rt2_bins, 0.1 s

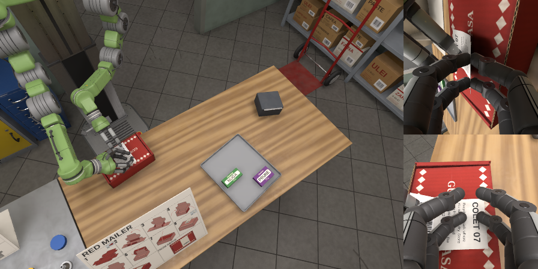R 608 -82 955, 0 77 -64, 100 0 0, 13, tips 18 -14 146, 18 14 147, -18 15 147, -18 -14 146. L 522 -92 954, 82 1 -57, -57 0 -82, 0, tips 18 5 146, 18 -6 146, -18 -6 147, -18 6 145. Base. Camera 1121 -128 2009, -34 32 -88, 63 77 4

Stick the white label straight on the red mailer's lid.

0 127 121 131 128 128 128 186 128 125 128 128 131 128 128 129 127 128 126 128 128 128 128 128 128 128 255 128 128 128 128 128 128 128 128 128 128 128 128 128 128 128
